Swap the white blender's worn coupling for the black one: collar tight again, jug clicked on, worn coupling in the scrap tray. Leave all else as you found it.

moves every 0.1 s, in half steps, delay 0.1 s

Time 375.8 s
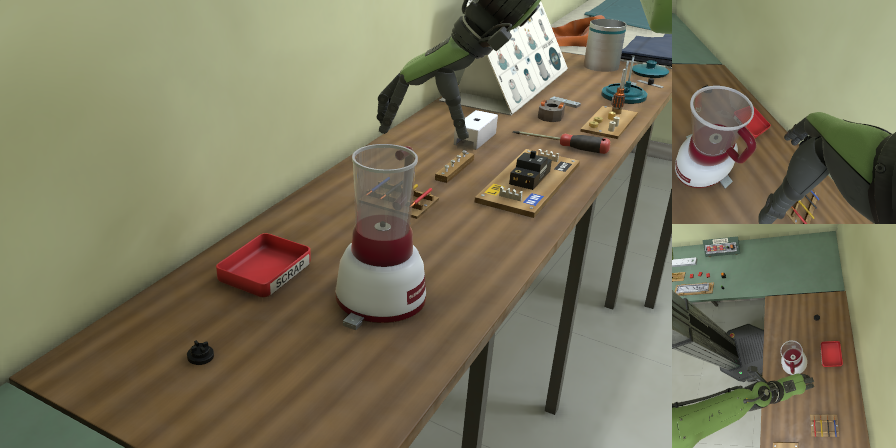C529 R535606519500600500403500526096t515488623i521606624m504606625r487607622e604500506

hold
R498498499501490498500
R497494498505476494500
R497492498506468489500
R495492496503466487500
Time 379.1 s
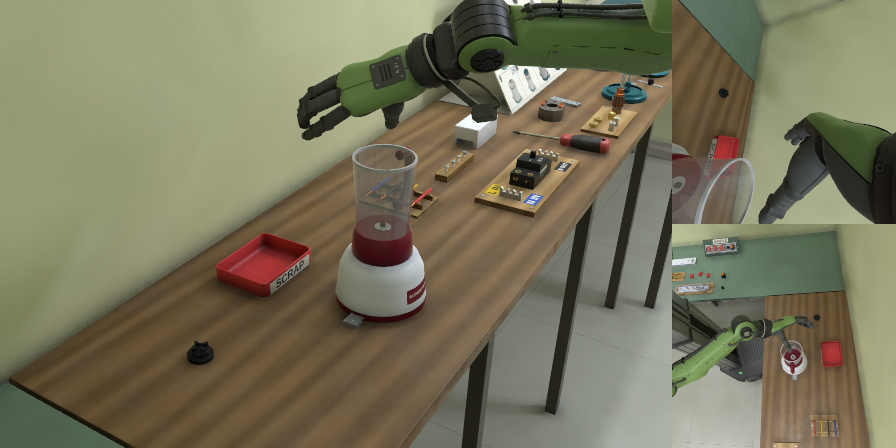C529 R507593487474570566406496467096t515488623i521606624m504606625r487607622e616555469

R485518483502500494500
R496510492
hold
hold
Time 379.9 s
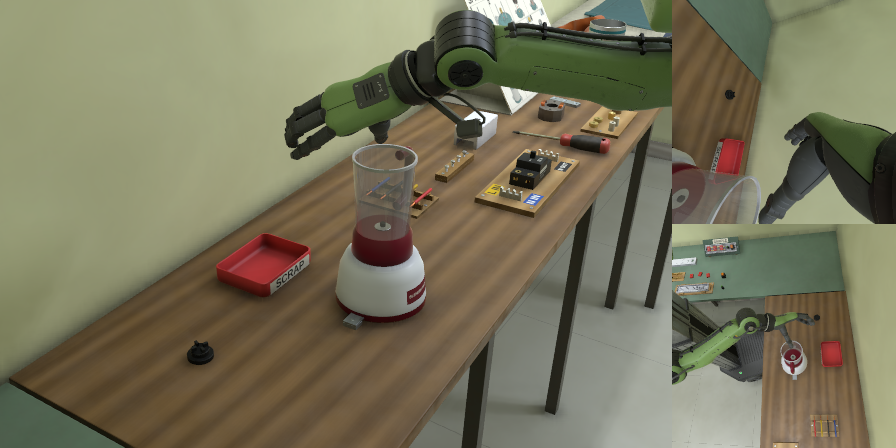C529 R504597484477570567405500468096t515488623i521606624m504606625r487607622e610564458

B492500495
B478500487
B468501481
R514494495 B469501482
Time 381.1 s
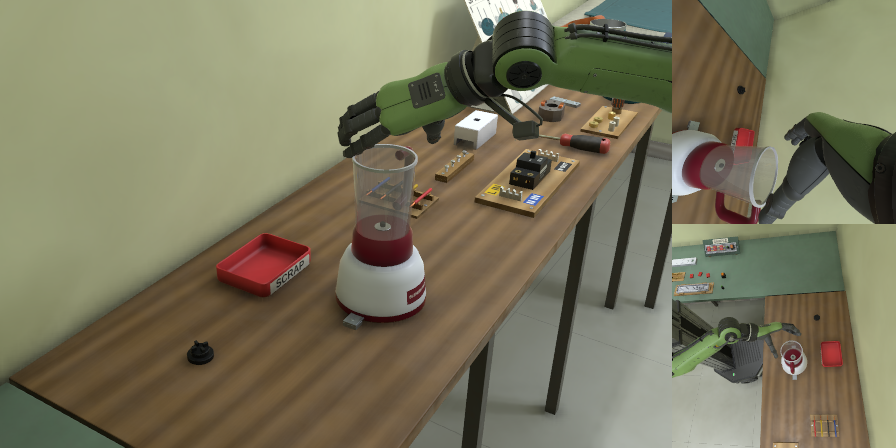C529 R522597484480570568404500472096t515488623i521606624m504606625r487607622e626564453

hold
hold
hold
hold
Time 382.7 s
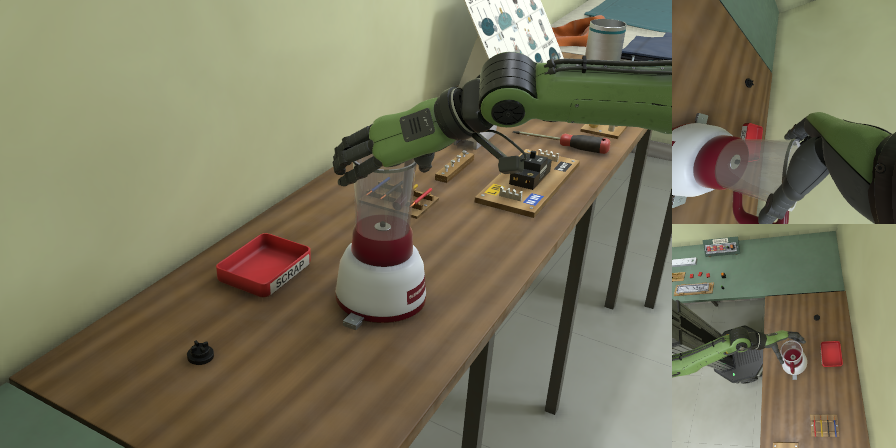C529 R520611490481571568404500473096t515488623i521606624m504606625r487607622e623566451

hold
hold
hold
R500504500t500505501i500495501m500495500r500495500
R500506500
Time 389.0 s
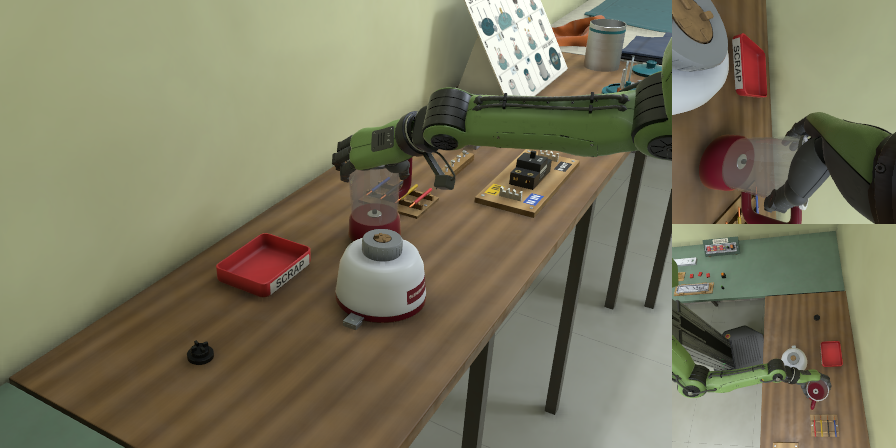C529 R519632535505570571400500507075t514502625i522592625m504593625r488590621e606583471

R500502500
R501508498
R501510498500498500500
R500510500
R500506500t504559485
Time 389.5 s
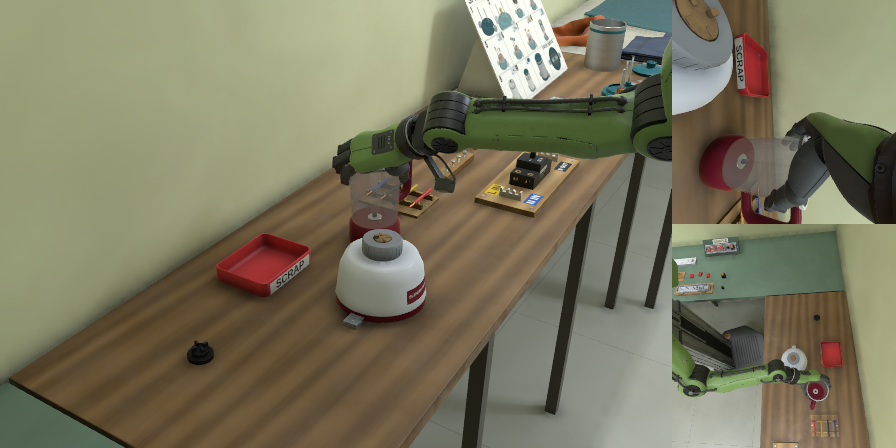C529 R519634535505570571400500507075t514502625i522592625m504592625r488590621e606583471

hold
hold
Rt505552490i498468496m500483498r501491500
Rt501522500i499487500m500493500r500496500
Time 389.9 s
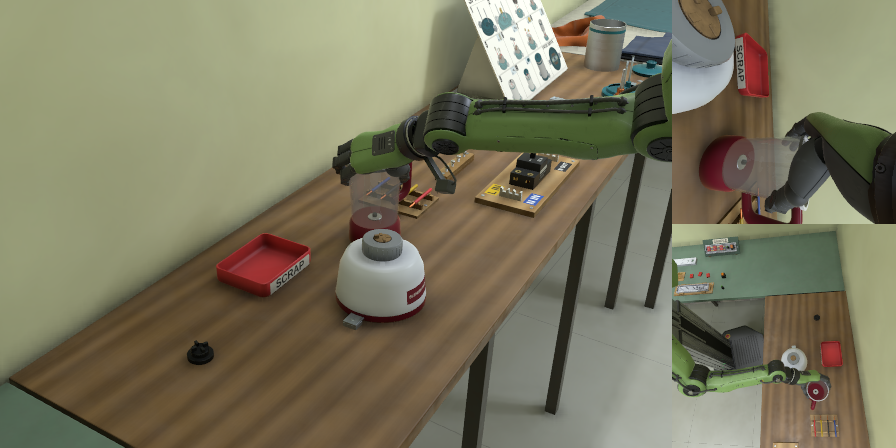C529 R519634535504570571400500506075t513501624i521591625m504592625r488589621e605583471

R500502500t500499500i500501500m500501500r500501500
R500500500t500498500i501502500m500502500r501502500
R500498500t500498500i501503500m500503500r501504500
Rt500498500i501504500m500504500r501504500
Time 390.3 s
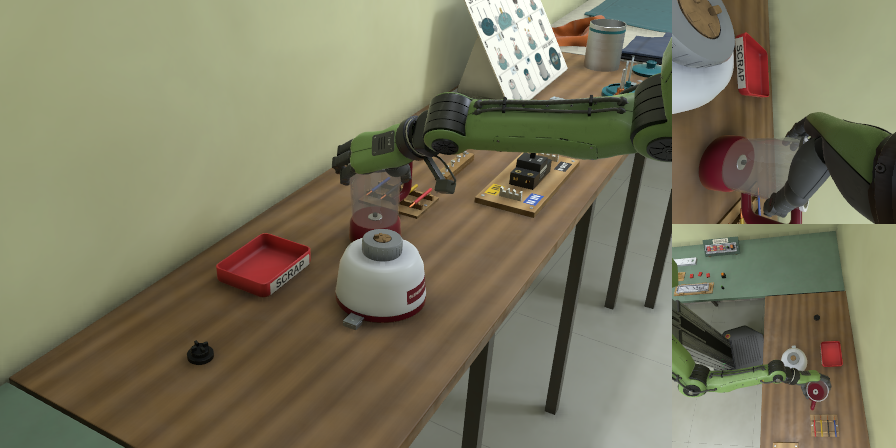C529 R519634535505570571400500507081t513497624i521593625m504594625r488591621e605583471

Rt501492499i500507500m500510500r500513500
R498498499t501488498i500509500m500511500r500511500
R498498499t502489497i499509499r499509500
Rt501495499r499505500
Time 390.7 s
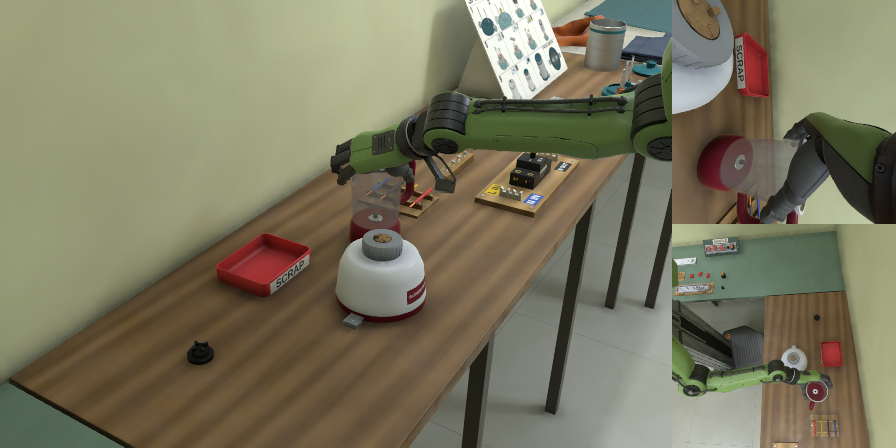C529 R519634535505570571400500507096t514488623i522602625m504604625r488603622e606583471

Rt500501501
hold
Rt500503501
hold
R500498500
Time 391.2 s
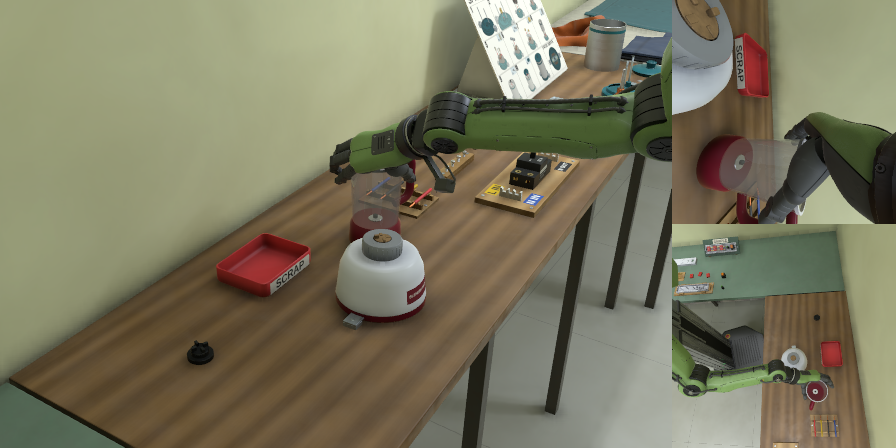C529 R519634535505570571400500507096t515487623i521605625m504606625r487607622e605583471

R499488494500502500500
R497474488498504499500
R496450478497508500500
R493430468494514501500
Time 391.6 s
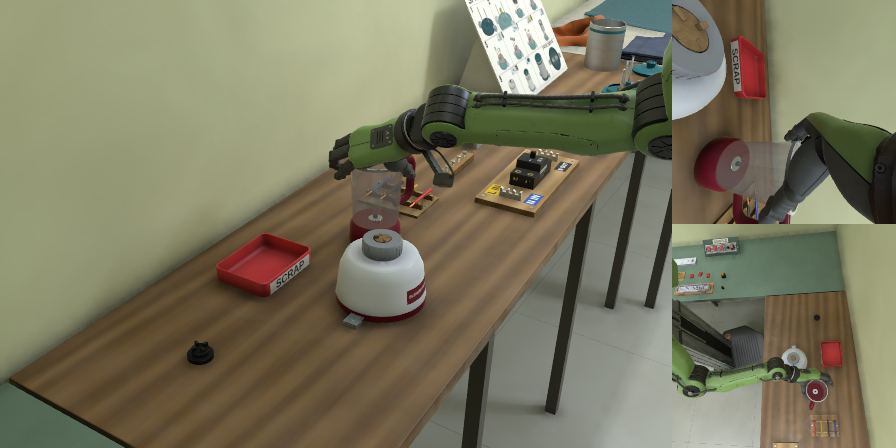C529 R518630533507571571400501509096t515488623i521605625m504606625r487607622e606583471

R497436463486528502500
R500456463476540505500
R499476467471546509500
R500490473470548511500
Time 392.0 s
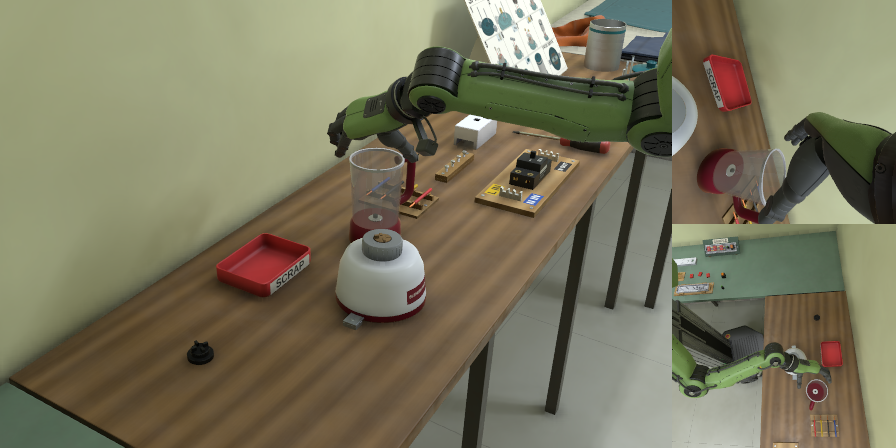C529 R518618525519579558405500531096t515488623i521604625m504606625r487607622e604582472

R504496478473548513500
R505496479475546514500
R506496482478548516500
R506498482480548518500
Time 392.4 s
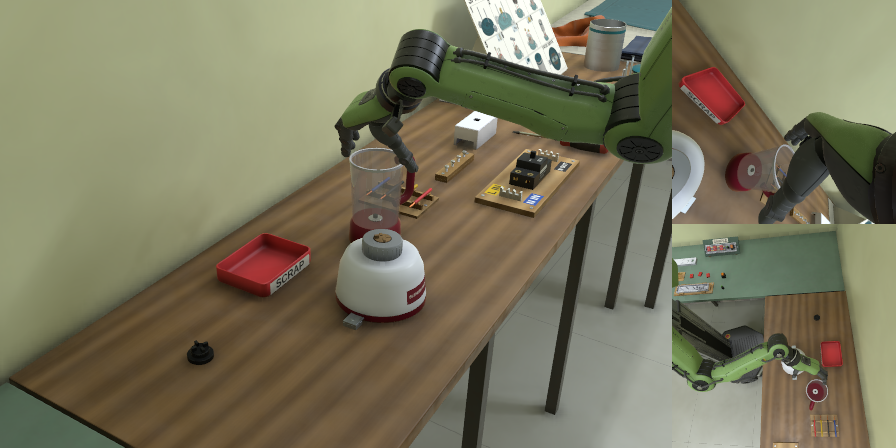C529 R519618519526591533422500562096t515488623i521604625m504606625r487607622e597584471

R504498484482548519500
R506498485483550520500
R508498486486550522500
R509498484488548523500
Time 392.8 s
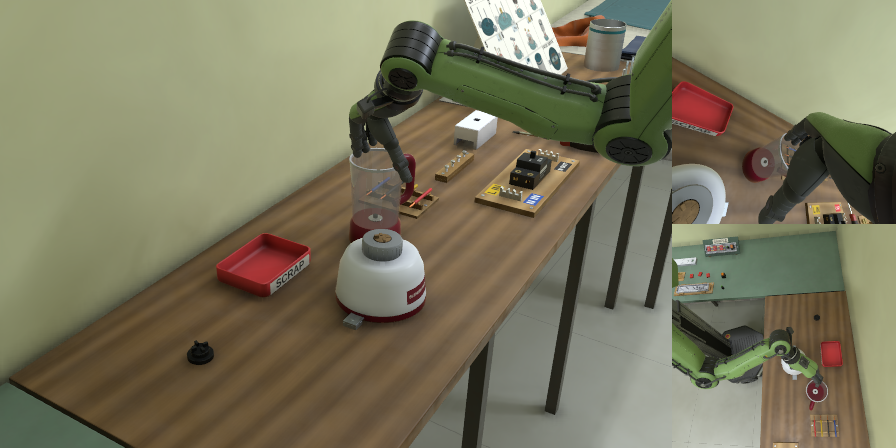C529 R520618515520597511449500586096t515488623i521604625m504606625r487607622e594584470

R510500483491548526500
R510500480492548529500
R511502478494544533500
R511504474496540536500
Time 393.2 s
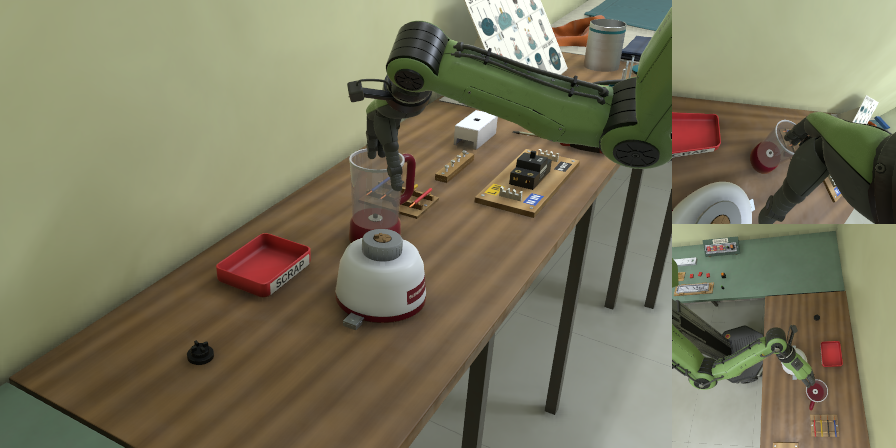C529 R521618510501600500483500598096t515488623i521604625m504606625r487607622e596585470

R515510466498530543500
R516514460499516549500
R518522458498498550500
R516526460498482548500
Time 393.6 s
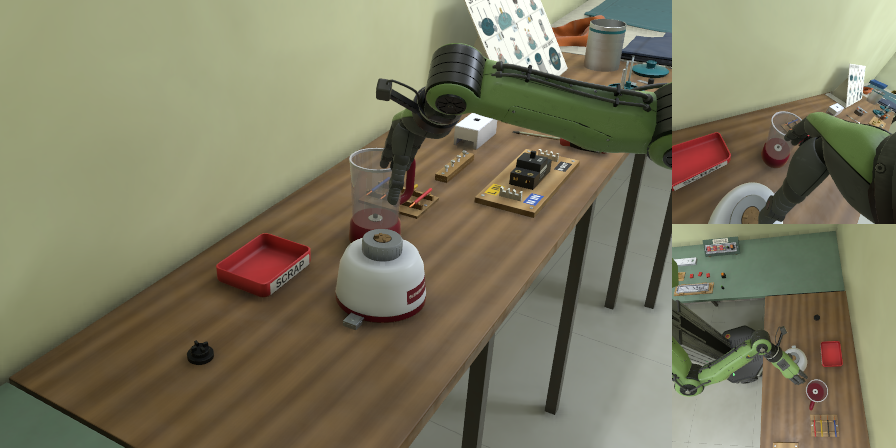C529 R523620503469595501500499600096t515488623i521604625m504606625r487607622e609585468

R513530465496472539500
R509530470495468534500
R508526476494470525500
R506522482495476521500
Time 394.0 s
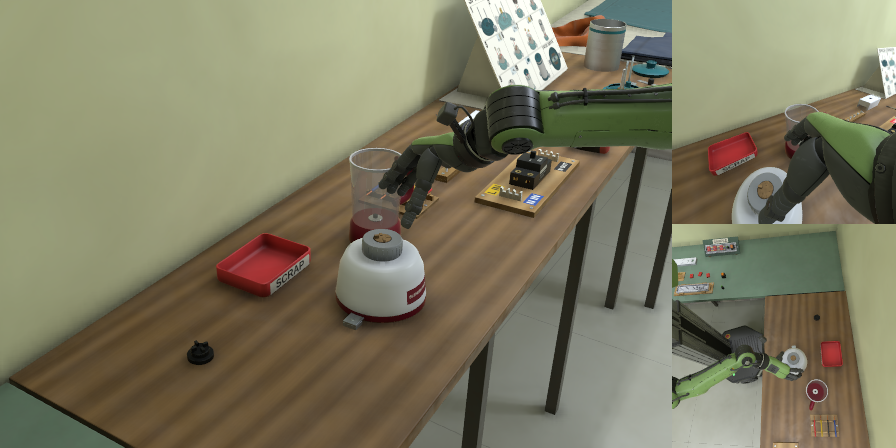C529 R525625496445583489480500598096t515488623i521604625m504606625r487607622e629578469

R505516486497484515500
R504512491499490509500
R501506496499494504500
hold
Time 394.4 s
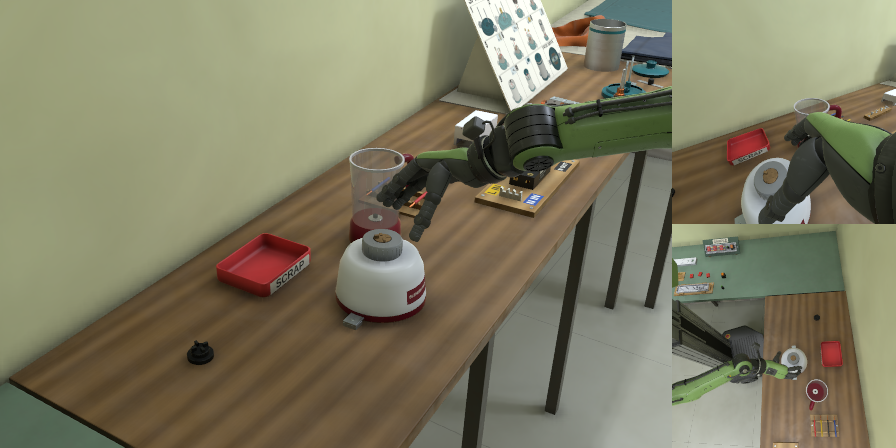C529 R526629493439577481469500595096t515488623i521604625m504606625r487607622e634574469

hold
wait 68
Ri499501499m500487500r500495501
Ri497501499m500461491r500471499
Ri495502499m502443468r502440477
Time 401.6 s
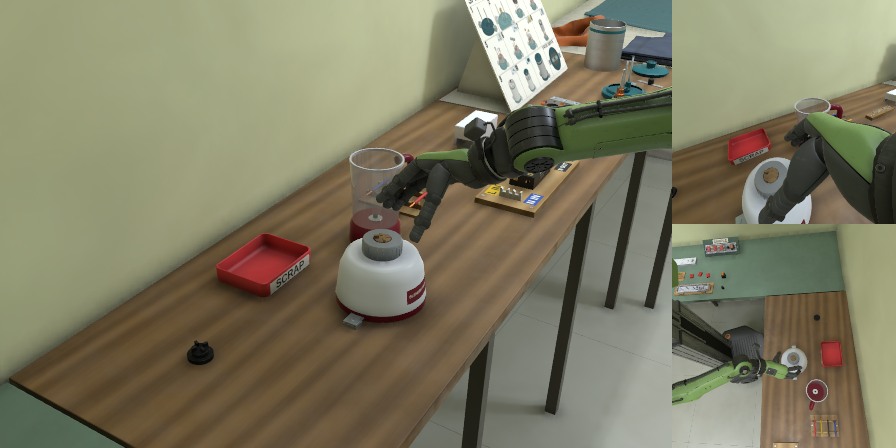C529 R526629493439577480469500595096t515488623i520603625m504599625r487604622e634574469

Rm502452453r503440451
Rm503476459r500464448
Rm501494478
Rr501499490
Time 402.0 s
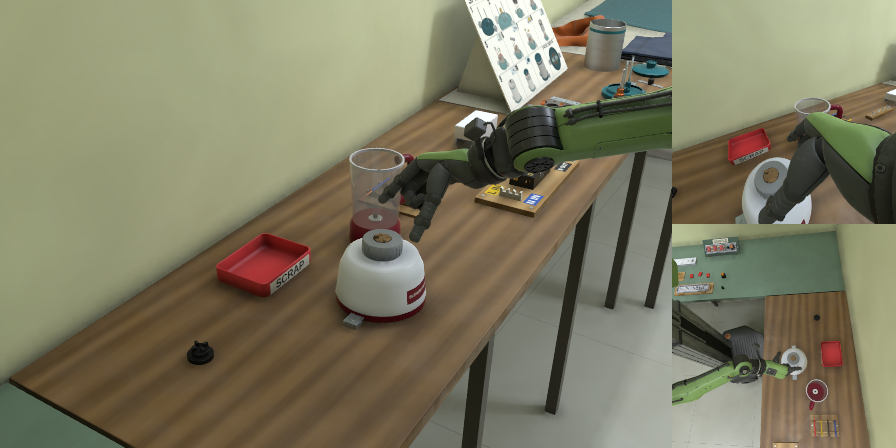C529 R526629493439577480469500595072t515488623i516606624m506544578r489540573e634574469

Rr501500496
R498502499t500512502i500494502
R492512497500502500500t500516502i500488502
R485524494
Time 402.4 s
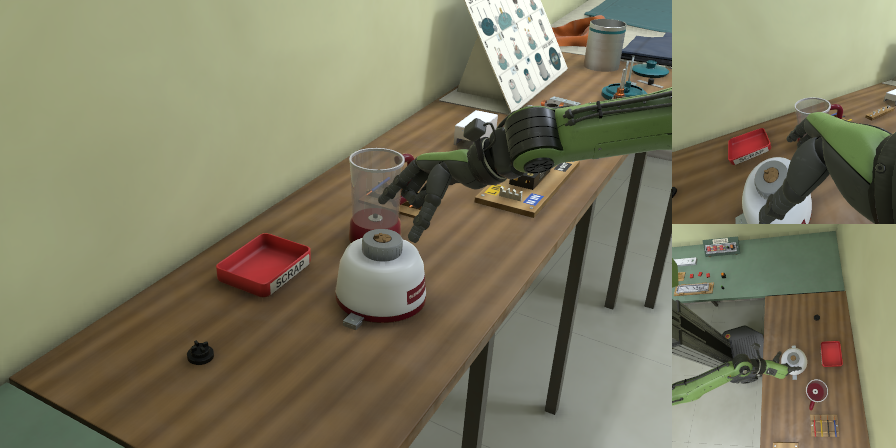C529 R526629493439577480469500595065t515493624i516603625m506543575r490540567e634574469

R479536492500502500500t500503500i500489500
R477538491t500502499i500497499
R485530494i499496500
R492520497t500506500i500496500m500500499r500500499
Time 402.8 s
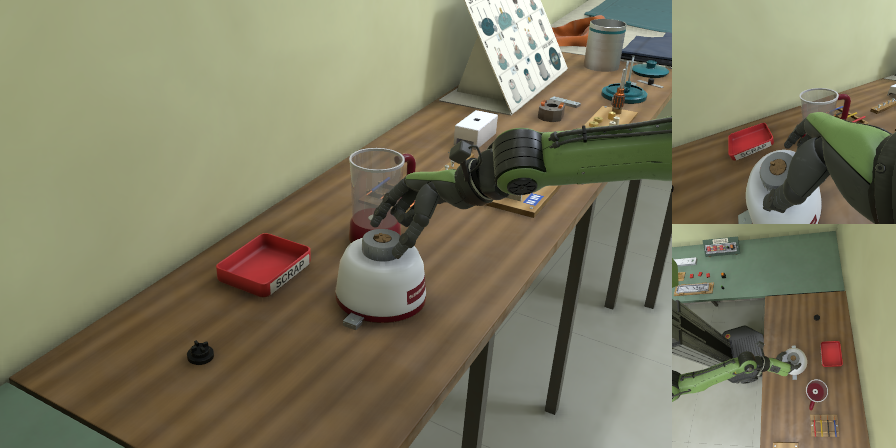C529 R521636491439577481470500595049t515503625i516591625m506543575r490540566e629582461

Rt500501500i500498500
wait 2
Rr500500501
Rt499505500i499495500
hold
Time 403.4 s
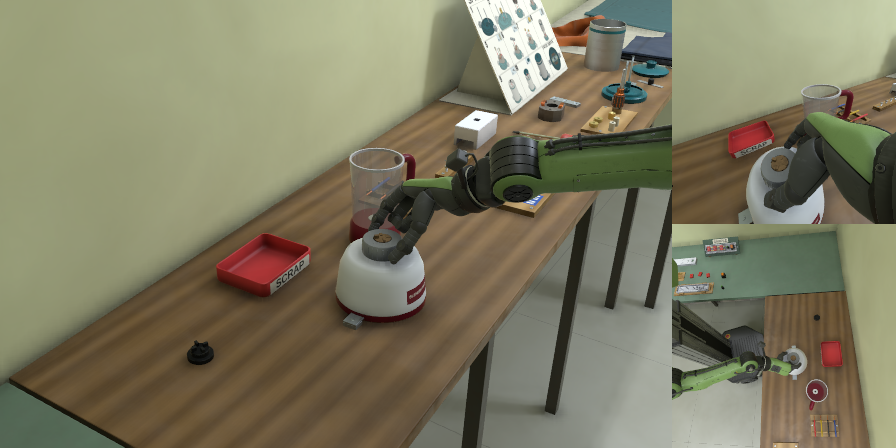C529 R521638491439577481470500595046t516505624i515589625m506544574r490540566e628584459

R500500500i500495500
Rt500504500i500495500
Rt500504500i500495500
Ri500499500
Rt500499500
Rt501508499i501490499r500500499
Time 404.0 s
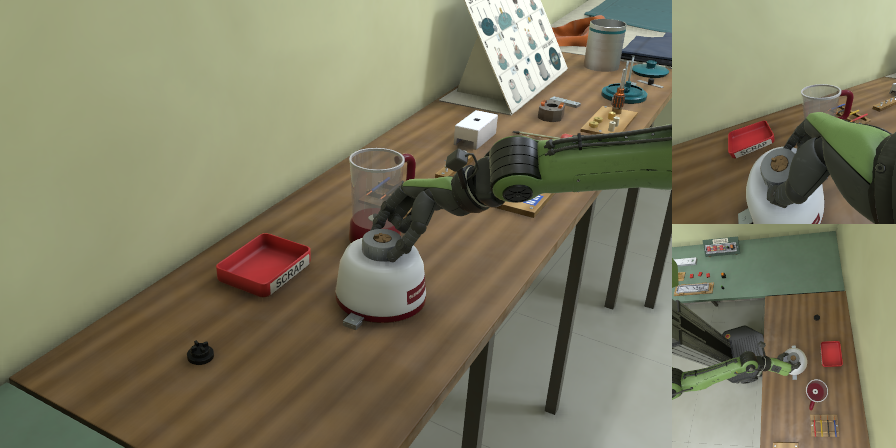C529 R521638491439577481470500595037t515511624i515583625m506544574r490540566e628584459

Rt502520497i502478497m500500497r500500497
Rt502530494i503469493
R498500499501500498500m500500497r500500497
R498498499503502492500t503531493i504468492m500500497r500500497
R497498498504504484500i504469493m500500497r500500497
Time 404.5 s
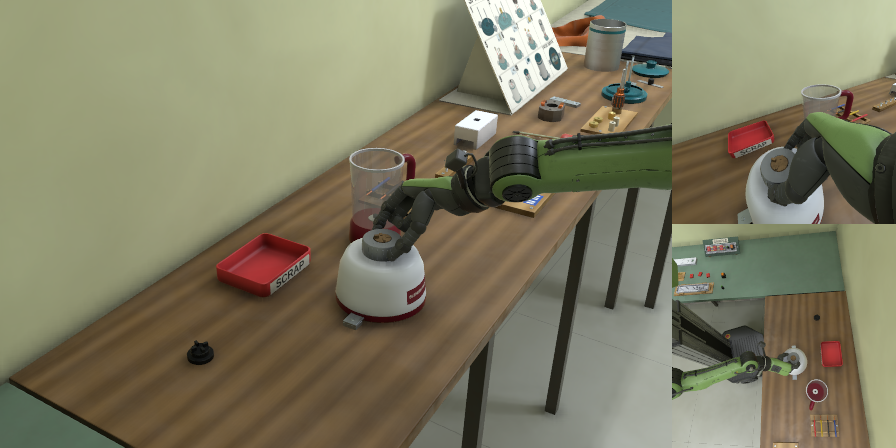C529 R521638491440578481470500595033t514513624i514580625m506544571r490540563e628584459

R494496498509504470500m500500497r500500497
R492496497514500461500
R490496497517492453500i503468492m500500497r500501497
R488496499518482451500
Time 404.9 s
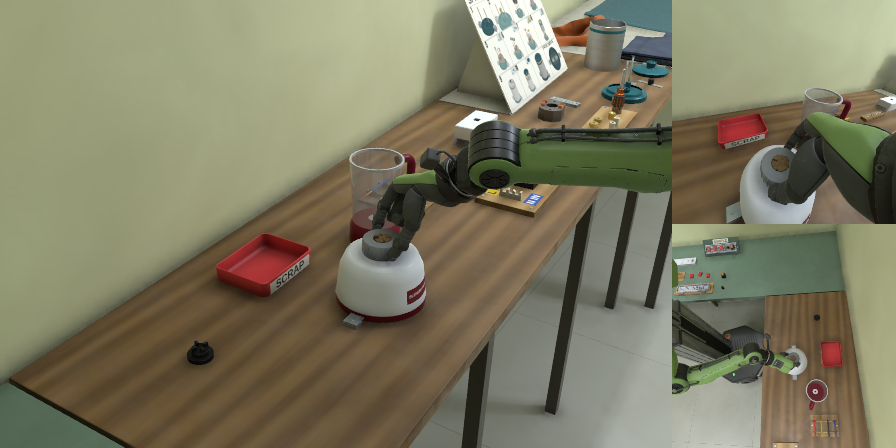C529 R521638491459591488471499596033t515514624i515581625m506544567r490540560e622588457

R488498499518472454500
R491498499519464460500t501530493m500501497r500501498
R491498496519458467500
R491500496519454470500t496530493r500501499
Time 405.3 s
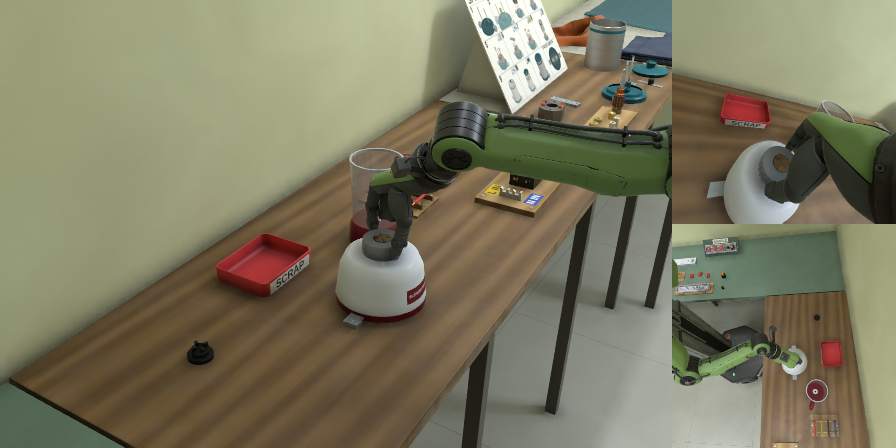C529 R521638491492600496451499587033t520514624i513580625m506544564r490541557e611591456

R492500494520452475500
R493500493520454480500t495530493r500501499
R495500494516460484500
R496500495514468488500
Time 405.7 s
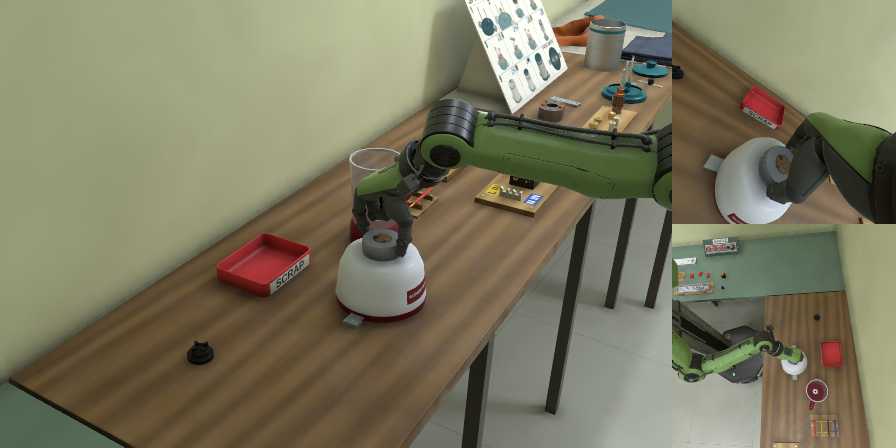C529 R520638491508599510425500566033t516514624i513580625m506545563r490542556e607592455

R498500496510478493500
R500500497505488496500
R500500497502494497500
R500500497501498498500
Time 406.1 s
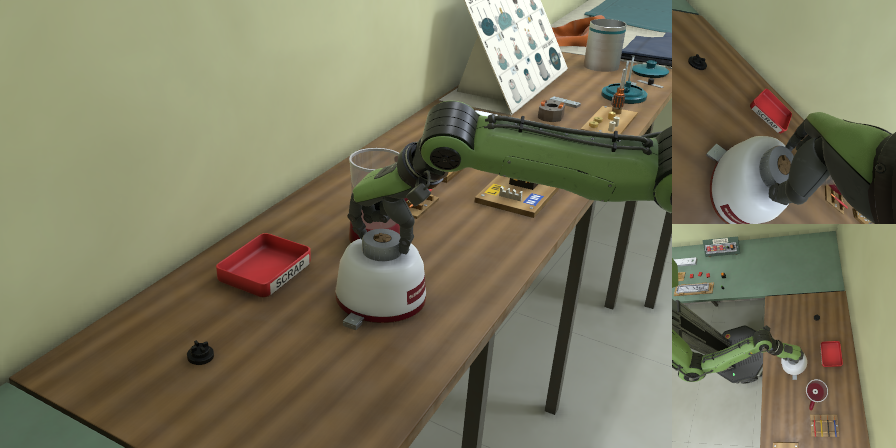C529 R520638491511598517417500555033t513514624i513580625m506545563r490543555e607593454

hold
hold
R503500492t501518497i504480497
R503500485497500500500t500503500i501497500
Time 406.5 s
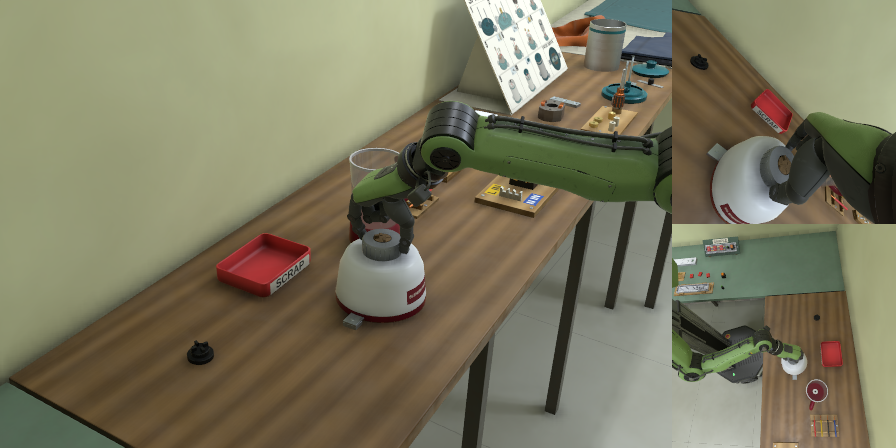C529 R520638491511598518416500555033t513514624i513580625m506545563r490543555e607593453

R508498479496502502500t501498500i500501500
R510498473496502502500t503496500i500501500
R513500472494504501500t501494500i500499500
R514500473493506503500t501492500i501498500m500500502r500499502
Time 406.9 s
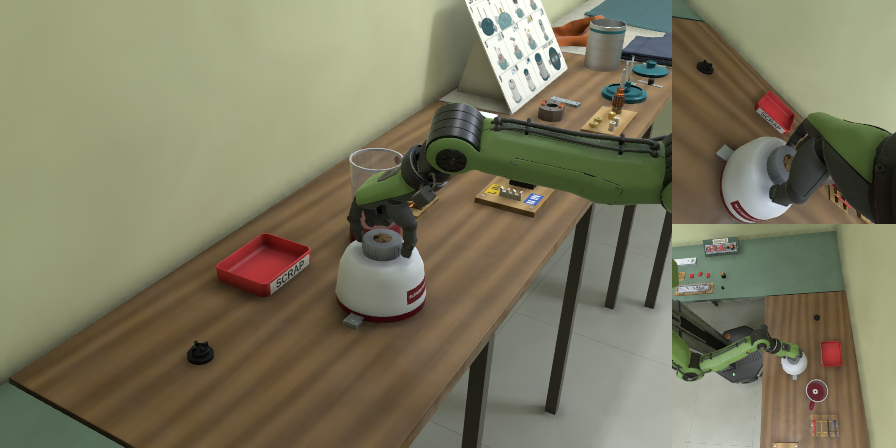C529 R520638487509598515416499555040t513513624i513591625m506545563r490543555e609593452

R517500470491510506500t501490500i501500501m500499506r500499505
R522500466490512507500t502493500i502497501r500499506
R529500469491510506500i501495502m500500506r500499505
R538500475492510504500i500491502m500500506r500499505
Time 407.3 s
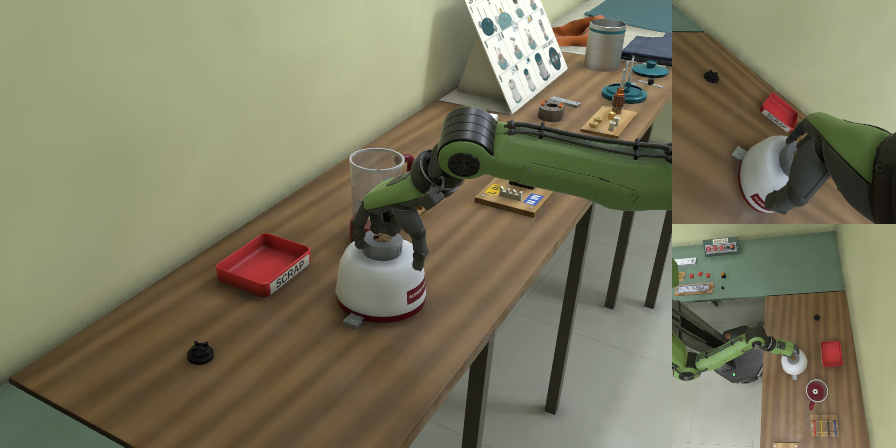C529 R523637480505599509420499560053t514503624i517599624m506544568r490542561e612594449

R544502490496510502500i498489502r500499504
R548504505498510499500i496488501r500499503
R547504524500514497500i493489500r500500502
R540506541500518497500i491495499m500500501r500500501
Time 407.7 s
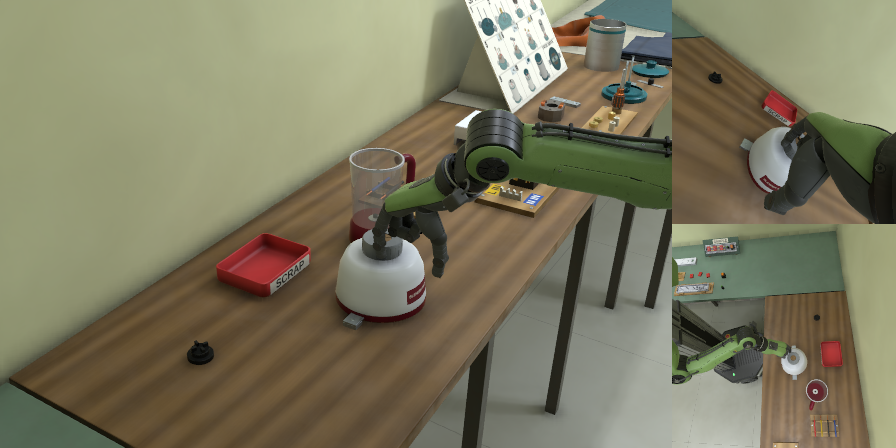C529 R530637477503600506422499563047t515503624i521585627m506544574r490540565e620592449

R517504549498520499500i494505499
R496504546498520499500i496510499
R478504538498516499500i497514499
R463502530498510499500i499516499
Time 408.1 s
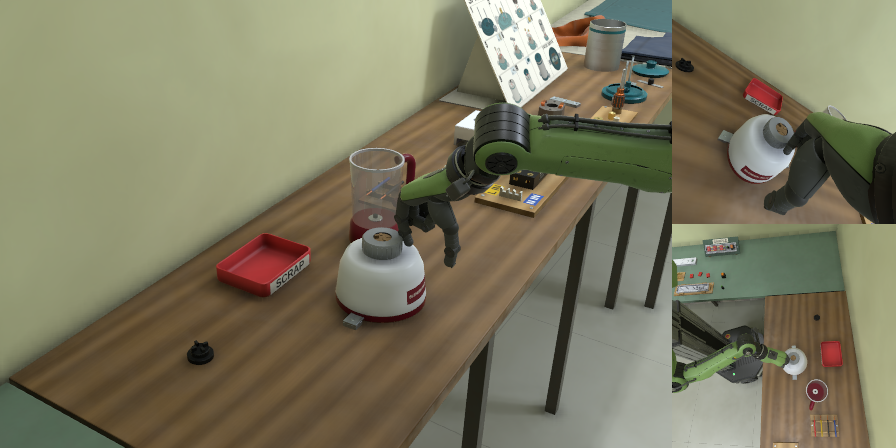C529 R534637485504600505430499572043t515503624i513578626m506544574r490540566e623588455

R454500519i500517499
R447500506500496500500i501513499
R452498488500490500500i503505500
R466498475500486500500i503501500
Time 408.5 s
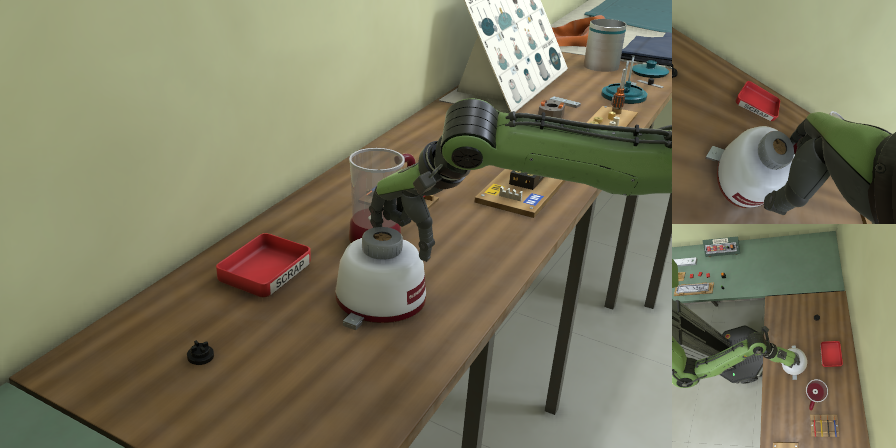C529 R525637489505600505432500573053t515503624i512599624m506544574r490540566e614591455

R485498469500484500500i503497501
R499500464500484500500i502495501
R510500463500488500500i502493501
R523500465500492500500i500491501
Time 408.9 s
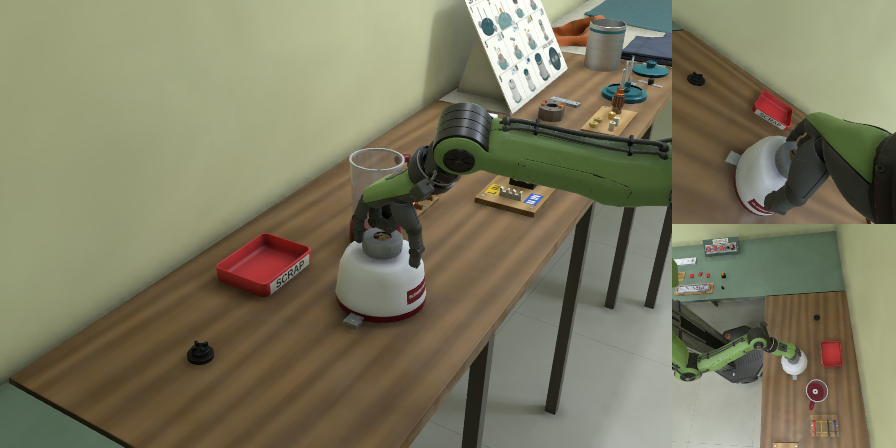C529 R521637483504600506424499565055t515503624i516601624m506544574r490540566e611593451

R534500473500496500500i499489502
R543502484i498488502
R549502501500506497500i497487502
R550504519500512497500i495488501
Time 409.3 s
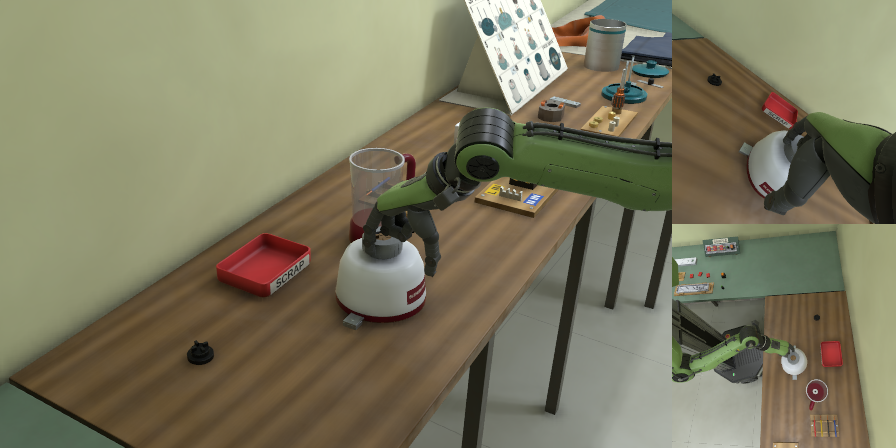C529 R527636477503600506422499562052t515503624i522596626m506544574r490540566e617593448

R540506536500518497500i492493500
R522504548498520499500i494502499
R499504546498520499500i494508499
R481504540500516497500i496513499
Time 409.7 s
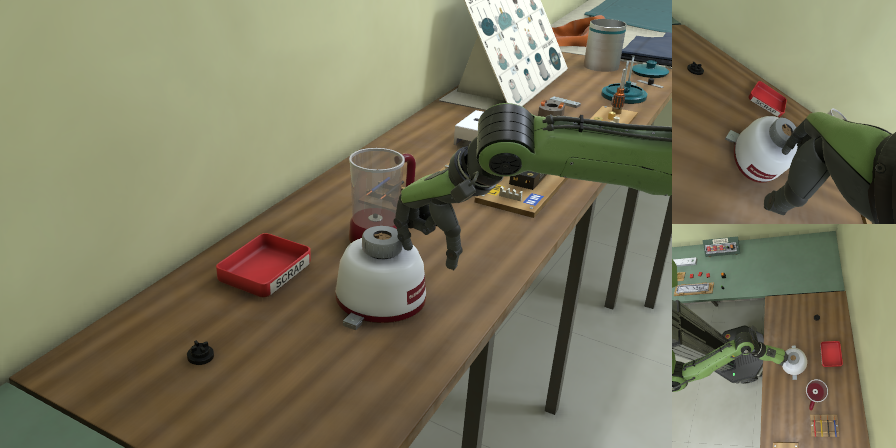C529 R534636483504600505429499570043t515503624i515577626m506544574r490540566e624589454

R467502533501512498500i497517499
R455502525500506500500i499518498
R447500509499498502500i500516498
R449500493500492500500i502508499
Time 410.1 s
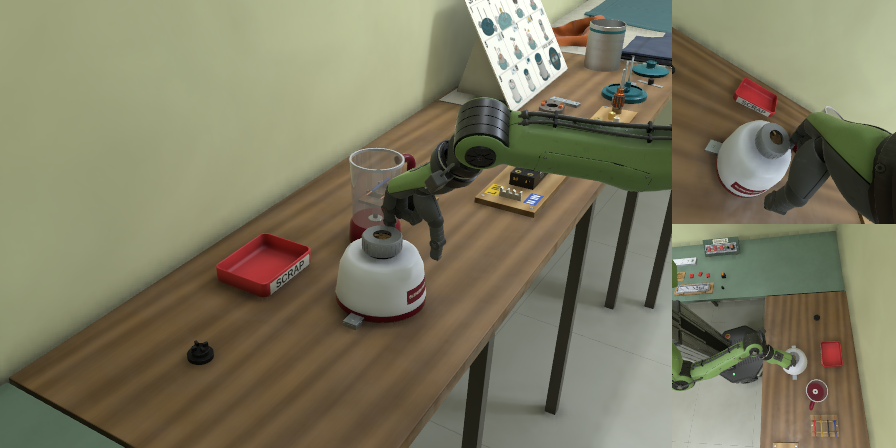C529 R530637490505600505434500575050t515503624i512592625m506544574r490540566e617590456

R464498479501486498500i502502500
R478498472500484500500i502498500
R479498470500484500500i502493501
R475500472499486502500i502491502
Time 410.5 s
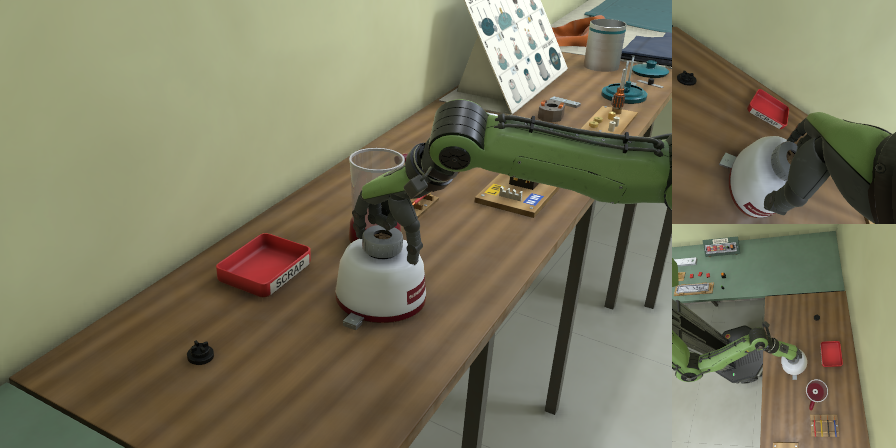C529 R521637485505600506427500568054t515503624i514599624m506544574r490540566e610593452

R478500482496498505500i501492502
R486500492491512509500i500496501
R490500503486528512500i500499500
R492498511482538519500
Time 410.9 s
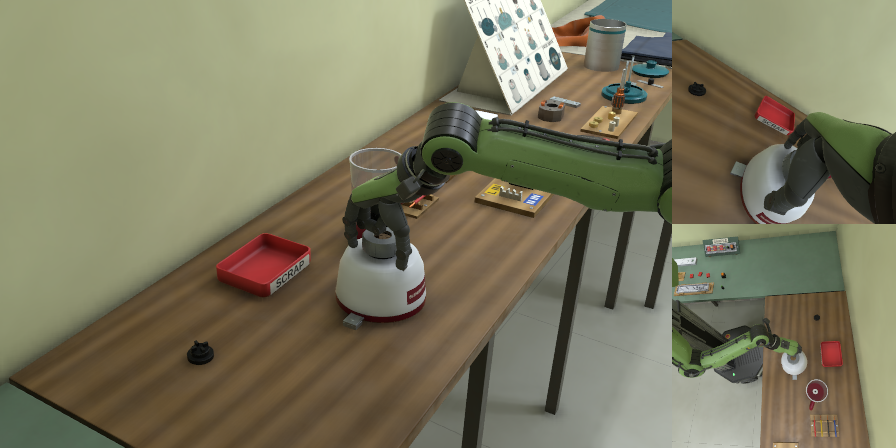C529 R517637482502600503427499568049t515503624i515590626m506544574r490540566e607595449

R493498517481542526500
R496500519482542529500
R502500521482540532500
R510500524483538537500
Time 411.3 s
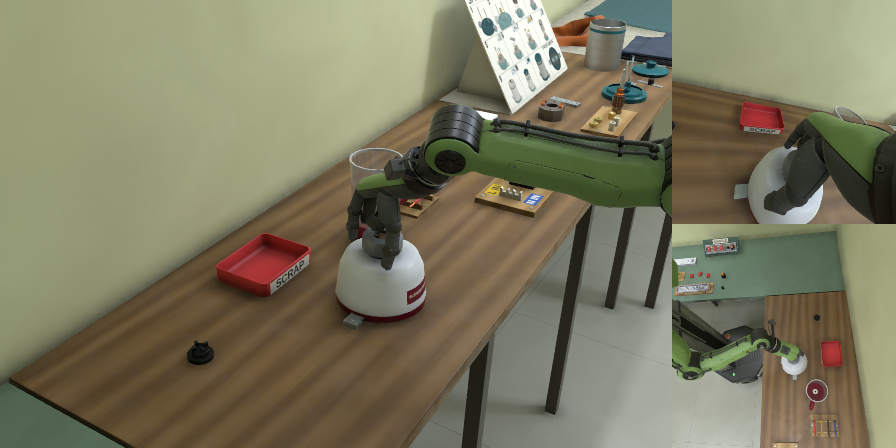C529 R515636485480598490453499588049t515503624i515590626m506544574r490540566e608594451

R520500524484530543500
R527500524486520544500
R528500520486510539500
R524500515489502532500
